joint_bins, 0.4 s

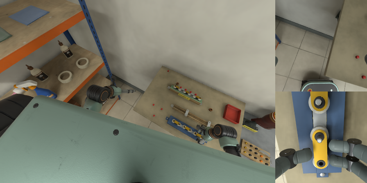R joints -22 31 100 31 -76 19, 293 -382 893, 0 4 -100, 97 -25 -1, 21, tips 0 -20 130, 12 18 130, -12 18 130. L joints -28 4 138 12 -72 96, 393 204 1095, 60 -17 -78, -2 -98 20, 126, tips 0 75 145, 12 -74 147, -12 -74 147. Torso joints 945. Base. Camera 112 17 1687, 44 13 -89, 29 -96 0

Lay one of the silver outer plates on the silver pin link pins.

128 136 143 134 116 124 46 128 128 128 128 129 128 128 129 128 128 128 128 128 128 128 255 128 128 128 128 128 128 128 128 128 128 128 128 128
